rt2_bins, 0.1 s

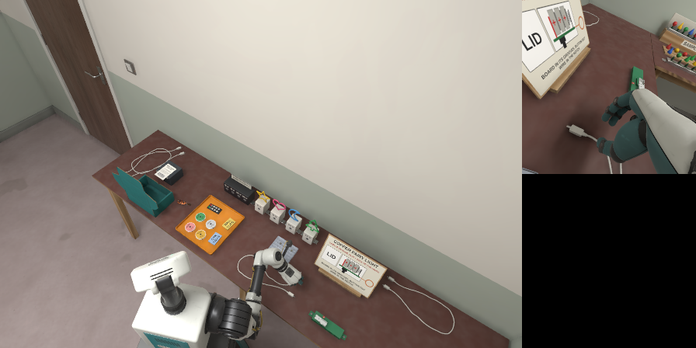R 392 -384 75, 24 -13 -96, -48 -88 0, 26, tips 15 26 124, 24 67 125, 7 68 125, -10 41 66, -21 39 59. Base. Camera -302 -286 1617, 65 10 -76, 20 -98 4

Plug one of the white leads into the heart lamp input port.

0 128 127 126 129 126 128 186 128 128 128 128 128 128 128 128 128 128 128 128 128 128 128 128 128 128
